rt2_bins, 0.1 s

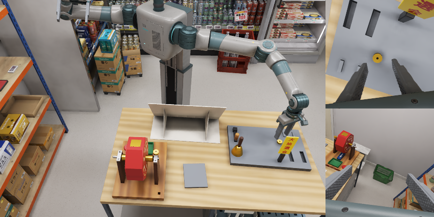R 511 -196 611, 65 56 -51, 72 -66 20, 128. L 73 906 97, 1 0 -100, 89 -45 1, 57. Base. Camera 1136 983 1216, -51 -47 -72, -65 76 -3

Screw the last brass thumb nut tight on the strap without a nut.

0 128 128 128 128 128 128 0 128 128 128 128 128 128 141 128 128 128
